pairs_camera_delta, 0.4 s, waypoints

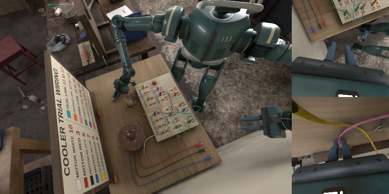R -210 1 921, -51 74 44, 63 67 -39, 12. L 441 120 588, -44 25 86, 22 -90 38, 25. Base. Camera 1598, -8 -41 -91

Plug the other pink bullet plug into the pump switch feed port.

R: position x=+50 y=-58 z=-121 rotation rx=+0.3 ry=+0.6 rz=-0.4 grip=-12 | L: position x=+0 y=+0 z=+0 | base forward=+0 left=+0 turn_left=+0.0
